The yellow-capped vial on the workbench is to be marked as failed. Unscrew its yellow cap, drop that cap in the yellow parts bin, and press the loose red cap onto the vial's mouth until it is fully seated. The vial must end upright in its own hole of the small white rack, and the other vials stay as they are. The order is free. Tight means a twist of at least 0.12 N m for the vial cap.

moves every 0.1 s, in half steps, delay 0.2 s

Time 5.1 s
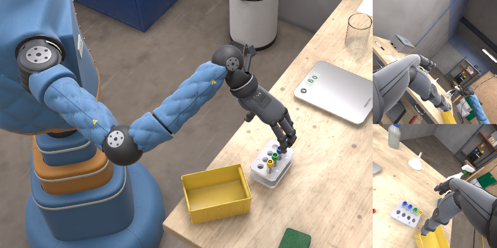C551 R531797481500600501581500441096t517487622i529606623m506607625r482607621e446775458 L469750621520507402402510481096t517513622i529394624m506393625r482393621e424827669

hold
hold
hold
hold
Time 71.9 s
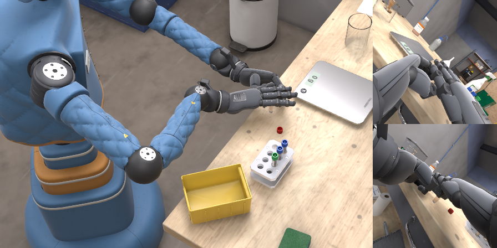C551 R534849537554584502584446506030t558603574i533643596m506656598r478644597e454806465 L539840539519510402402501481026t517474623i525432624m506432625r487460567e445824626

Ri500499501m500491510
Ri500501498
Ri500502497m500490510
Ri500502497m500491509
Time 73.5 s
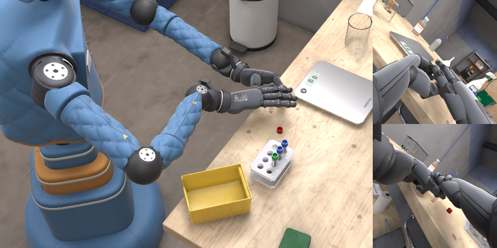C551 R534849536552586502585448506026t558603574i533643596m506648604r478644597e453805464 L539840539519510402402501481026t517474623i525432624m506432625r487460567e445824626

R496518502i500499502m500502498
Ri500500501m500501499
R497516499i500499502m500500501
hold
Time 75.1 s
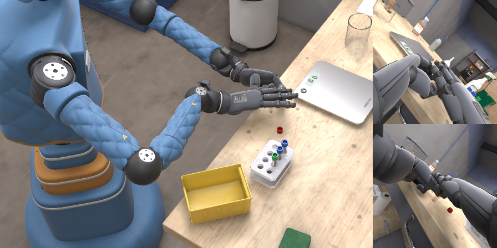C551 R534849536553585502584447506030t558603574i533642598m506658596r478644597e453806464 L539840539519510402402501481026t517474623i525432624m506432625r487460567e445824626

R496512505
R496506505m500494507
R494502506m500495506
R495496503
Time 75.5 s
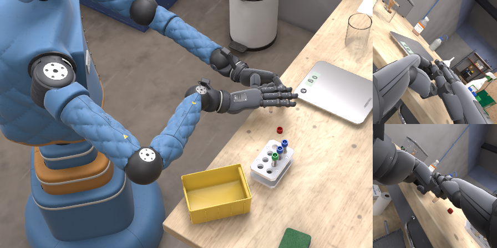C551 R534849537553585502585447506029t558603574i533642597m506654601r478644597e453806465 L539840539519510402402501481026t517474623i525432624m506432625r487460567e445824626

R496488502m500496504
R496484502m500496504
R496480502m500497503e503488501
R498480501m500503496e503488501
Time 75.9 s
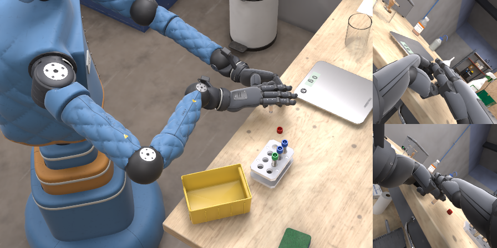C551 R534847537551586502586449507026t558603574i533643597m506648607r478644597e454805465 L540840539519510402402500481026t517474623i525432624m506432625r487460567e445824626

R498482501m500505494e503490501
R498488501
R499492498
Rm500501499
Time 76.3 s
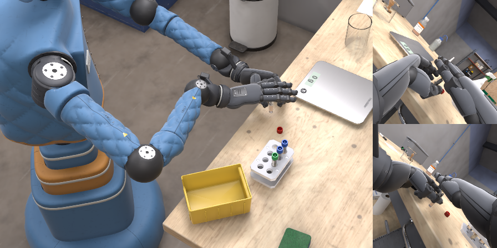C551 R534844537551586502586449507028t558603574i533643597m506652602r478644597e454803464 L539840539519510402402501481026t517474623i525432624m506432625r487460567e445824626

R497496499
hold
hold
R498502501
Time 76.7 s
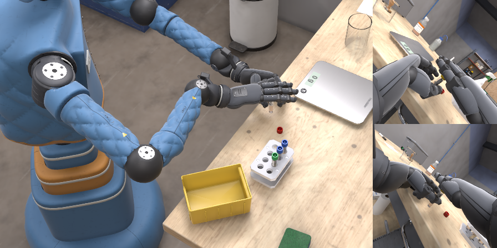C551 R534844537551586502586449507028t558603574i533643597m506653601r478644597e454802464 L539840539519510402402501481026t517474623i525432624m506432625r487460567e445824626

R497508504
R497512504 L493496504
R497512504
R496510502
R498510501
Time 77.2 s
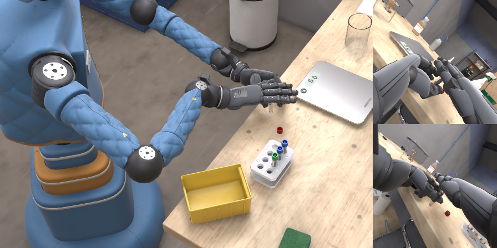C551 R534846537551586502586449506028t558603574i533643597m506653601r478644597e454803464 L539840539519510402402501481026t517474623i525432624m506432625r487460567e445824626

R498510501
R496510502
R496514502
R497518499
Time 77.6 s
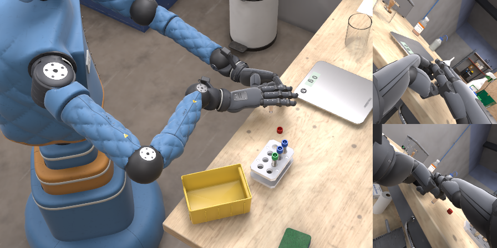C551 R534848537551586502586449507029t558603574i533643596m506653601r478644597e454805465 L539840539519510402402501481026t517474623i525432624m506432625r487460567e445824626

R497516499
hold
Ri500497503
Ri500497504m500499502
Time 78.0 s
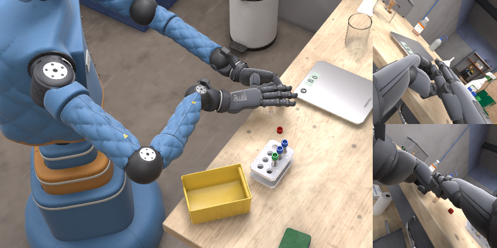C551 R534849537553585502585447506030t558603574i534645594m506654600r478644597e454806465 L539840539519510402402501481026t517474623i525432624m506432625r487460567e445824626

Ri500497504m500498502 Lt500498500i500502500m500503500
Rm500498503 Lt500495500i500504500m500505500
Ri500497504m500497503 Lm500505500
Ri499496504 Lt500496500i500504500m500505500
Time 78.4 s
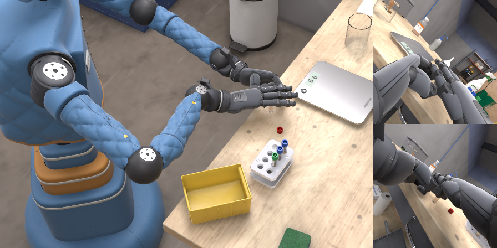C551 R534849537553585502585447506030t558603574i533644595m506655600r478644597e453806465 L539840539519510402402501481025t517474623i525433624m506433625r487460567e445824626

Rm500499502 L497498504t500496500i500504500m500505500
Rm500498502 Lt500501500i500504500m500505500
Ri500497504 Li500504500m500505500
Ri500497504m500497503 L496496502i500504500m500505500
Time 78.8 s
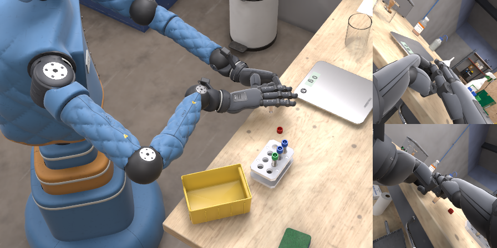C551 R534849537553585502585447506029t558603574i533642597m506654600r478644597e454806465 L539840539519510402402501481014t517470624i525438624m506440625r487460567e445824626

Li500504500m500501500
Ri500498502 Li500505500
Li500503500
Lt501487497i500505498m500508497r500500499
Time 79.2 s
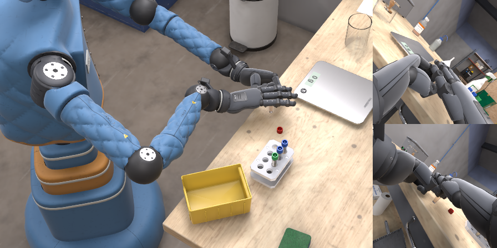C551 R534849537553585502585447506027t558603574i533642598m506652602r478644597e454806465 L539840540519510402402501481012t517471624i524442625m506443626r487460567e445824626

Rm500498502 Lt502476492i499510495m500513494r500500497
Lt503468487i499515493m500517491
Lr500500497
Rm500498503 Li499516493m500517491r500500497
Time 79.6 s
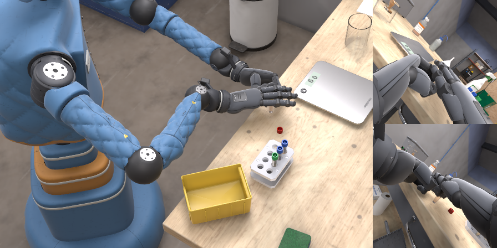C551 R534849537553585502585447506028t558603574i533642597m506652602r478644597e453806465 L539840539519510402402501481009t517469623i524444624m506444625r487460565e445824626

Lt505470487r500500497
Lr500500497
Rm500499502
Lr500499497
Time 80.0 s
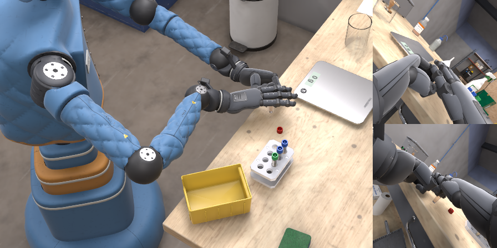C551 R534849537553585502585447506028t558603574i533642597m506652602r478644597e453806465 L539840540519510402402501481008t516468623i524444624m506444625r487460561e445824626

Rm500499502
Ri500499502m500496504
Rm500495506 Lr500499499
Ri500500501m500494506
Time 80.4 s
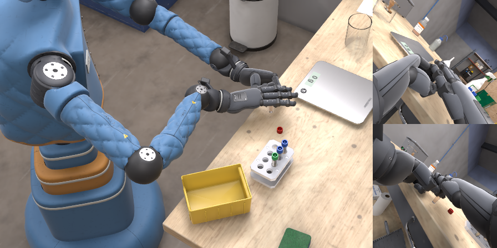C551 R534849537553585502585447506029t558603574i533641598m506655599r478644597e454806465 L539840540519510402402501481007t516468623i524444624m506444625r487459558e445824626

Rm500497502
R495522498i500498502m500494506
R495532498i499496504m500499500
R493542499i500497503m500500499
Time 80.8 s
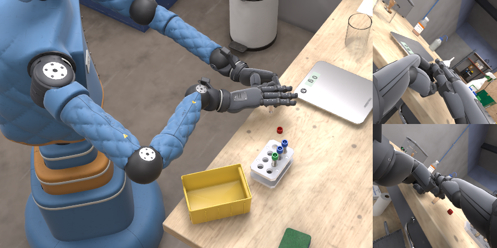C551 R535848537553585502584447506028t558603574i533643597m506652603r478644597e453806465 L539840539519510402402501481007t516468623i524444624m506444625r487458557e445824626

R493552499i500500499m500500498
R492560498498498508500i500501498m500494504 L496496500
R494558497499486510500i500501499m500494505 Lt505471488m500518490r500499499
R493554492497472511500m500494505e485496481 L496498500
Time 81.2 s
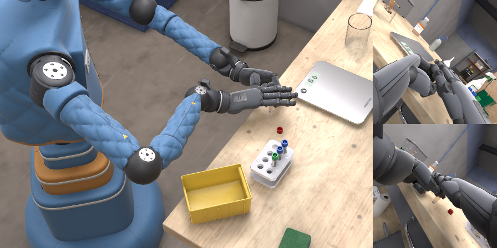C551 R535849537555583503583445506030t558603574i533642597m506656598r478644597e453807465 L539840540519510402402501481007t516467623i524444624m506443625r487458557e445824626

R496548489497454511500i500500501m500498501e477484469
R501546488498440513500i500498503m500498502e474480469
R502544487498432513500i499497504m500494507e485478481 L495496498
R503542489497430511500i499496505m500493509
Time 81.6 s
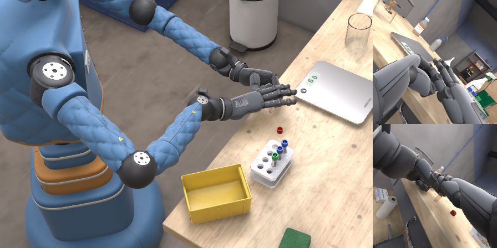C551 R535851536553583516578444528032t558603574i534646593m506657593r478644597e448803458 L539840540519510402402501481007t517467623i524443625m506443625r486457556e445825626

R503540494499434510500m500492511 L494496497498502501500
R502538495497440511500m500492511
R497538499494458510500i499497503m500492512
Ri499497504m500491513
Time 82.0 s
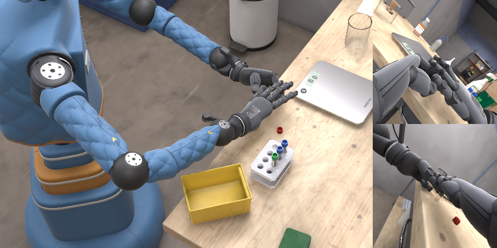C551 R537851535539583539556444561031t558603574i533644595m506657593r478644597e449798458 L539840540520510402402500480006t518466623i524442625m506444625r486457556e445825626

R490538507493494508500m500491513 Lt503479491i499516493m500515491
R489540506m500490513 Lt502484494i499513495m500513493r500500501
Ri499497503m500490512 Lt502493498i499509496m500511494r500501502
Ri499496504m500490512 Lt500496499i500502499m500506497
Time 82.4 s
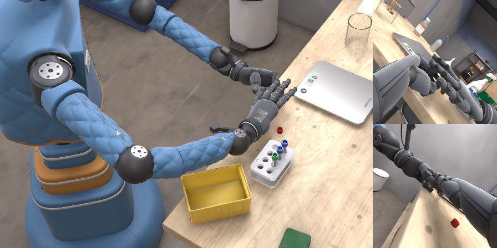C551 R537850534534583544549444567030t558603574i533642597m506657596r478644597e450797459 L539841541520510402402500480000t518460621i524447623m506446624r486457556e445825627

Ri500497502m500490513 Lt500499500i500501500m500504498r500501502
Ri500499501m500489513 L493494490t500502501i500498501m500501499r500501503
R488542507i500501499 L492494493t500508502i501492501m500493500r500501505
R487542505m500487515 L494494497t499513502i501487501m500488500r500501506
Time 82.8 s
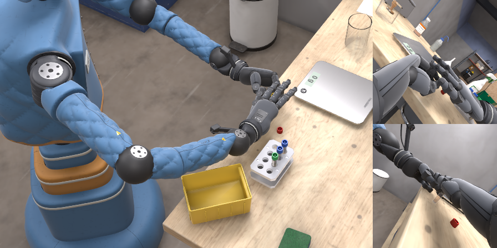C551 R538850534534583545549444567029t558603574i533640599m506656597r478644597e450797459 L539840541519510402402500481000t517461621i524446623m506446624r487458558e445825627

R487540505i500501499m500488514 L497494499t499513502i501488501m500487501r500501505
R489538504i500501499m500487515 Li501490500m500491500r500501504
R488536502i500501498m500485516 Li501493500m500496500
R489536501 Lt500501500i500498500m500499500r500500501
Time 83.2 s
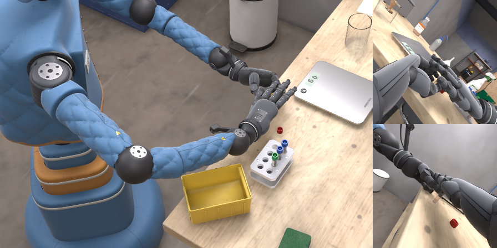C551 R537849534534583544549444567029t558603574i533642598m506655599r478644597e450796459 L538840540519509402402500481022t517472623i525434625m506434625r487460565e445825627

R489536501m500485515 Li500501500
R490536503m500485514 Li500502500
Li500502500
L497498504
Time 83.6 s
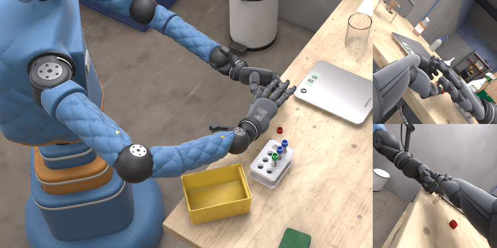C551 R537849534533584544549445568027t558603574i533642596m506651604r478644597e450795459 L539840541519509402402500481029t516475624i526429625m506431625r487460567e445825628

Rm500490509
R490536503m500491508
R492532502m500492507
R492526502i500499501m500494506
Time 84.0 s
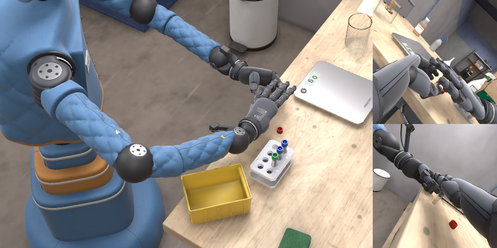C551 R537849534533584544549445568026t558603574i533643596m506648607r478644597e450795459 L539840541519510402402500481028t516476624i526431625m506431625r487460567e445825628

R492520502m500495505
R492516502i500499502m500496504
R492510502i500501500m500496504
R495504503
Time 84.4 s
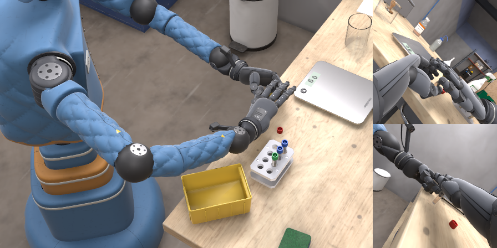C551 R537849534532584543549446568026t558603574i533642597m506648606r478644597e450794459 L539840541519510402402500481028t516476624i526431625m506431625r487460567e445825628

R495500503m500498503
R495494503
R496490502m500498502
R498488501m500500499
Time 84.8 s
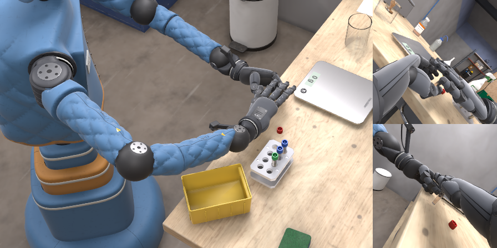C551 R536848534531585542550447569026t558603574i533643596m506648607r478644597e450792459 L539840541519510402402500481028t516476624i526431625m506431625r487460567e445825628

R496480502
R496474502m500505495
R499466503m500506493
R499466503
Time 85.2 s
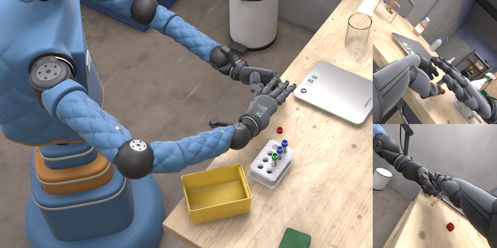C551 R536845534531586542550448569025t558603574i533643596m506645610r478644597e450789458 L539840541519510402402500481028t516476624i526431625m506431625r487460567e445825628

R499472503m500504495
R496480502
R496488502
hold
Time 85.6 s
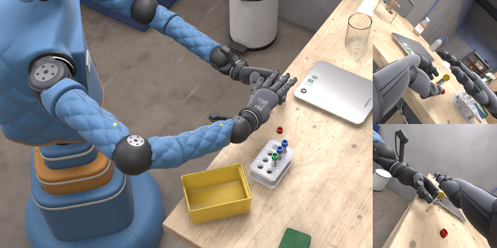C551 R536839534531586542550448569026t558603574i533643596m506649607r478644597e450785458 L539840541519510402402500481028t516476624i526431625m506431625r487460567e445825628

hold
hold
hold
R496498502500510500500 L495496498t500498500i500501500m500501500
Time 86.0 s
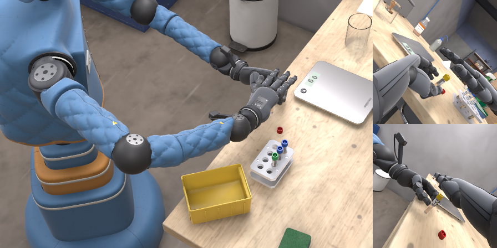C551 R536838534531586542550448569026t558603574i533643596m506649606r478644597e450784458 L539840541519510402402500481028t516476624i526431625m506431625r487460567e445825628

R495500503500520500500 L495496496t501494499i500503499m500503499r500500499
R493502504500528500500 L496496493t500498500i500502500m500502500r500499500
R491502505500534500500 L497498495r500499500
R491504505500536500500 L495498496r500500501
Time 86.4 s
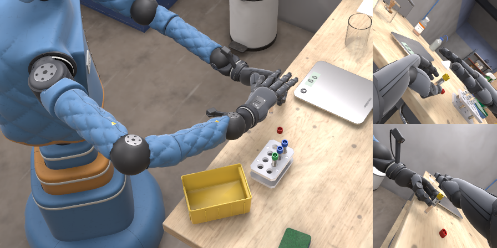C551 R536839534536586537559448562027t558603574i533643596m506649606r478644597e448783457 L539840540519510402402500481022t517472623i525433624m506433624r487460566e445824627

R491502505500536500500 L495496496t500501500r500501500
R492504507500536500500
R495502507499534498500e518494517
R495504507497534499500e524492523
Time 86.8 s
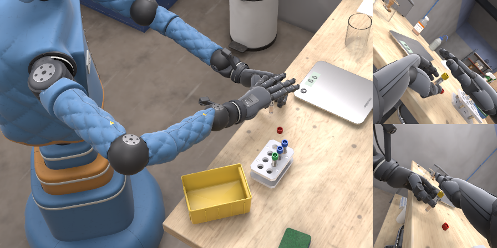C551 R535840535543586528572448546027t558603574i533643596m506649606r478644597e448782457 L540840538519510402402500481024t517473624i525433625m506433625r487460567e445823625

R495502507498536501500
R496502509498536501500
R496502509497534499500
R495506507497530499500
